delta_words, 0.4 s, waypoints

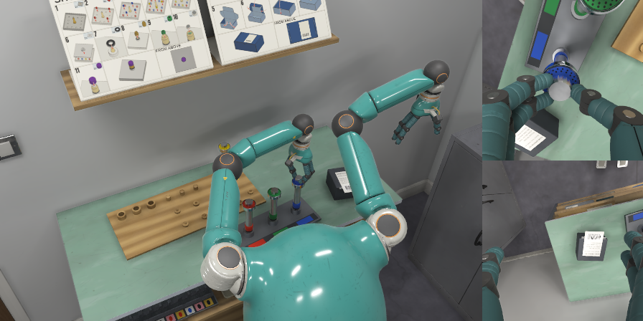R 568 970 1204, 0 100 0, -97 0 -26, 126, tips 0 -75 146, 12 74 147, -12 74 147. L 196 1178 1226, 1 100 0, -77 1 64, 16, tips 0 16 145, 12 -18 146, -12 -17 146. Base. Camera 1376, -1 67 74, 100 1 0

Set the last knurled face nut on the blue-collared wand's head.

R down 1 tipaway 0 L right 2 cw 50 tipleft 1 close 15t500486494i500511496m500510497 B500500500
